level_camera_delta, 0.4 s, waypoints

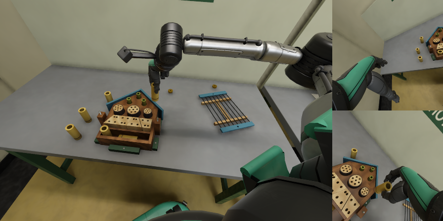R -26 310 400, -1 100 1, -24 -1 97, 24, tips 15 28 125, 24 67 125, 6 66 125, -10 42 58, -22 41 52. L -465 109 90, 0 100 0, 32 0 -95, 96, tips 15 12 123, 21 -106 124, 4 -106 125, -13 -107 122, -28 -104 102. Base. Head -28 43. Camera 506, 3 74 67, 100 -4 0

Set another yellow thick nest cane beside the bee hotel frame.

R560560560499499499485t501505499i499495499m500498500r500500500l500499500 L500501500 B500501500
